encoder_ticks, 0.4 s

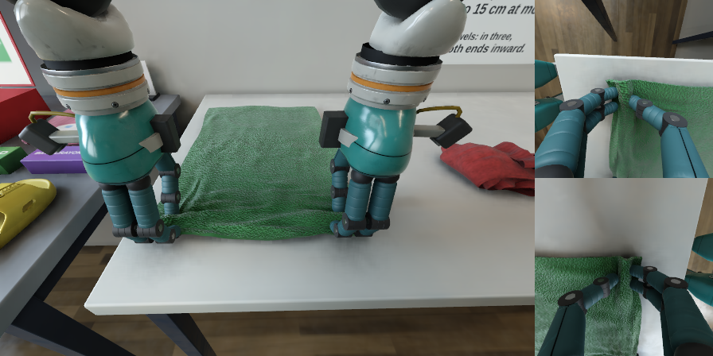R joints 75 46 -77 113 75 -82 -99, 372 -97 839, 0 0 -100, -100 -2 0, 14, tips 0 -16 145, 12 15 146, -12 15 146. L joints 77 52 -81 117 -105 78 83, 365 124 839, 1 0 -100, 100 1 1, 12, tips 0 14 145, 12 -15 146, -12 -15 146. Torso joints 483. Base. Head 0 40. Camera 193 0 1049, 77 0 -64, 0 -100 0
2898,2572,1176,3332,2896,1111,925,14,0,-16,145,12,15,146,-12,15,146,2925,2637,1122,3380,856,2933,2995,12,0,14,145,12,-15,146,-12,-15,146,483,0,0,2048,2047,2504

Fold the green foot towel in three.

2899,2570,1176,3321,2898,1112,916,3,0,-10,145,12,9,146,-12,9,146,2925,2636,1122,3368,857,2931,2984,0,0,7,145,12,-9,146,-12,-9,146,483,0,0,2048,2047,2504
